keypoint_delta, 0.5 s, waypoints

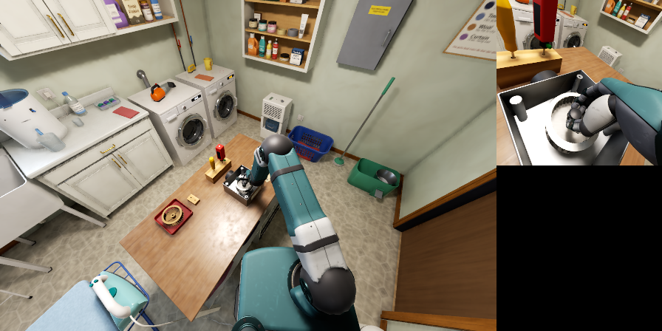R -24 879 578, -35 94 -2, 17 8 98, 21, tips 16 27 124, 25 63 126, 6 64 125. Base. Camera 955, 0 78 63, 100 0 0

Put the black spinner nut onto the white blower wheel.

R500500499497499482503502516t499493500i499511500m500508501 B500500500
